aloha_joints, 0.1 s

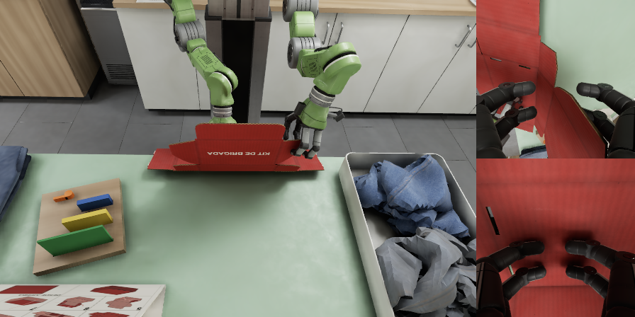R joints -24 -24 54 68 11 -82 -43, 535 -51 817, 53 1 -85, -2 100 0, 23, tips 19 -20 129, 18 19 129, -18 21 131, -18 -21 131. L joints 3 17 32 76 74 -141 -112, 609 150 969, 24 -30 -92, 97 16 20, 48, tips 18 32 130, 18 -32 131, -18 -32 131, -18 34 131. Torso joints 717. Base. Camera 1146 -26 1590, -62 3 -78, 1 100 3
[0.054, 0.293, 0.553, 1.325, 1.292, -2.466, -1.959, 0.38, 0.018, 0.032, 0.130, 0.018, -0.032, 0.131, -0.018, -0.032, 0.131, -0.018, 0.034, 0.131, -0.416, -0.417, 0.939, 1.194, 0.189, -1.430, -0.742, 0.19, 0.019, -0.020, 0.129, 0.018, 0.019, 0.129, -0.018, 0.021, 0.131, -0.018, -0.021, 0.131, 0.717, 0.000, 0.000, 0.000]

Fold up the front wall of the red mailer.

[-0.073, 0.106, 0.728, 1.425, 1.222, -2.746, -1.839, 0.38, 0.018, 0.032, 0.131, 0.018, -0.032, 0.131, -0.018, -0.032, 0.131, -0.018, 0.028, 0.130, -0.415, -0.409, 0.910, 1.181, 0.170, -1.379, -0.752, 0.27, 0.019, -0.023, 0.135, 0.018, 0.026, 0.135, -0.018, 0.021, 0.130, -0.018, -0.021, 0.130, 0.716, 0.000, 0.000, 0.000]
